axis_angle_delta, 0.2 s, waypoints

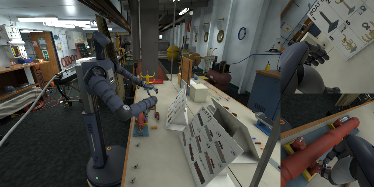R 403 -55 88, 0 0 -100, -48 88 0, 2, tips 16 36 124, 16 60 125, 7 45 63, -10 43 56, -22 42 51. L 471 310 154, 40 9 -91, -91 16 -38, 63, tips 15 -8 124, 20 -86 125, 4 -86 125, -12 -87 121, -27 -88 110. Base. Camera 469 -1066 708, -10 92 -37, 100 9 -3

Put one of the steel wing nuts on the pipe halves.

right position: 0.0 0.0 -0.5; gripper: 0.0; thumb: 0.1 1.2 -0.4; index: 0.2 -1.1 -0.4; middle: 0.0 0.0 0.0; ring: 0.0 -0.1 0.0; little: 0.0 0.0 0.0
left position: 0.0 0.0 0.0; gripper: 6.4; thumb: -0.1 0.1 0.0; index: 0.0 0.0 0.0; middle: 0.0 0.0 0.0; ring: 0.0 0.0 0.0; little: 0.0 -0.3 -0.1
base: 0.0 0.0 0.0
